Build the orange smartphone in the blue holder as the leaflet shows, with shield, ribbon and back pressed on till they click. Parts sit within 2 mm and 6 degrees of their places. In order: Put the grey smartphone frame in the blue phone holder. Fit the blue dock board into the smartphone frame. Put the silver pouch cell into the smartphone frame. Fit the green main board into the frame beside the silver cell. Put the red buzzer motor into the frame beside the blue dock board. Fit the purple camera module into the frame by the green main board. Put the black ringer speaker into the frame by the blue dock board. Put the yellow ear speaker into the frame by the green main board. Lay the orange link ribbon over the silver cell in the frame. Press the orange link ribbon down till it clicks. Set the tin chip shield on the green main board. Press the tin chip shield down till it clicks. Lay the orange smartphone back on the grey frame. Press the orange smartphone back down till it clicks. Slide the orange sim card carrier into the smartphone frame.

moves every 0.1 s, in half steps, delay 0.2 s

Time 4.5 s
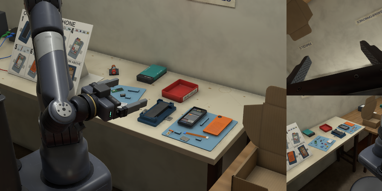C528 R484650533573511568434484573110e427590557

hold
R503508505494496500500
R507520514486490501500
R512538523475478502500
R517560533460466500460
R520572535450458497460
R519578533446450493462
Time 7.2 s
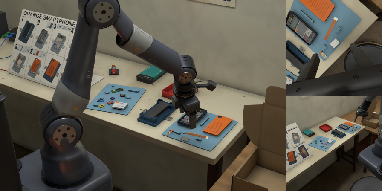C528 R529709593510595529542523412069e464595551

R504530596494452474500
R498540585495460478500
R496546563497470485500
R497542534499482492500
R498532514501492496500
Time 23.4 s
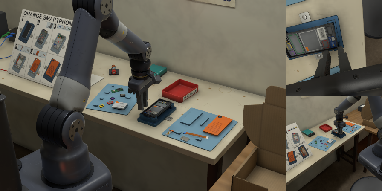C528 R489721634503600502450503414018e457603582

R424482577532482488500
R416500576500482503500
R427514554466484515500
R447526534456488518500
R471534515468494512500
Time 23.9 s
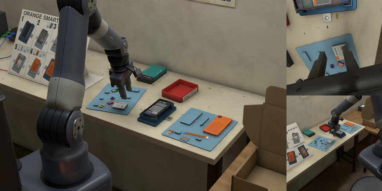C528 R471716652509597522463524410041e446599579

R486534504481496507500
R496522499
R500512497
hold
hold
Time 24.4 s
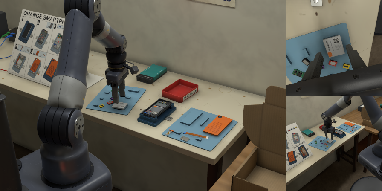C528 R465724655500600500467501406052e447608594

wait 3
R500508497
R501518498501502498500
R501524498
R500522497
R500514497
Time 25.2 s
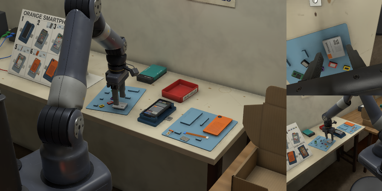C528 R465726655501600501466501406052e447609595

R500508497
R501506498
hold
hold
R500498497500500500488
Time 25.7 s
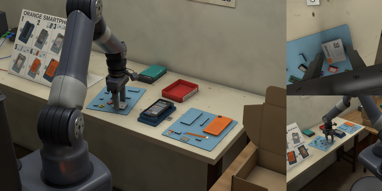C528 R465731655501600501466501406052e448611597

hold
hold
hold
hold
hold
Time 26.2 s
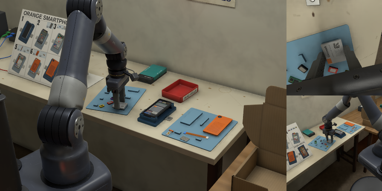C528 R465731655501600501466501406042e448611598

R501480498
R504460498506500500500
R520446499528504492500
R541442493550510485500
R569450481553514482500
R593468469537518484500
R606486459512522492500
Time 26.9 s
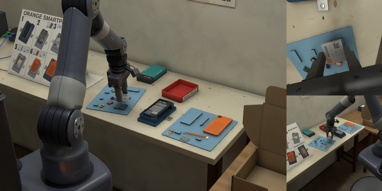C528 R470720655507598521464522409042e447603586

R603500451486522504500
R583508453463516518500
R562512458450510528500
R540520469459506523500
R524528481478504513500
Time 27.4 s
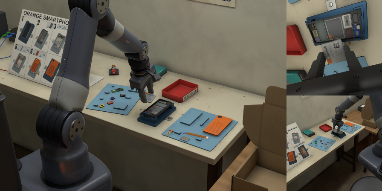C528 R495717644512597521449525418042e456601579

R511524491490502505500
R503514497
R498504499
hold
hold
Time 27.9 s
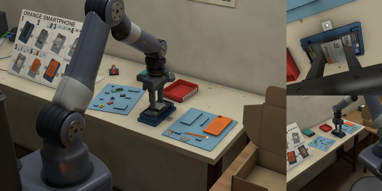C528 R502723640501600500444501417042e464609587

R500500497
hold
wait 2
R500502497
R500504497
R501506498
